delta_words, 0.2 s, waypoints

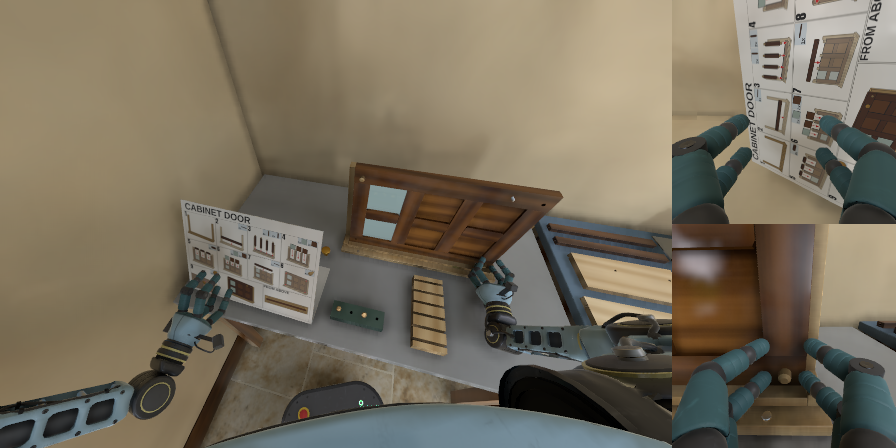R 490 642 362, 22 1 97, 98 0 -22, 32, tips 19 -21 131, 19 26 131, -19 23 131, -19 -21 131. L -300 527 240, 23 0 97, 0 100 0, 66, tips 18 41 131, 19 -41 131, -19 -41 131, -19 41 131. Base. Camera 1463, 0 77 64, 100 0 0

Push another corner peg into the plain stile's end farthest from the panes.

R left 6 near 12 tipaway 0 close 5t500500500i500496500m500501500r500500500 L right 0 close 1t500500500i500500500m500499500r500500500 B500500500
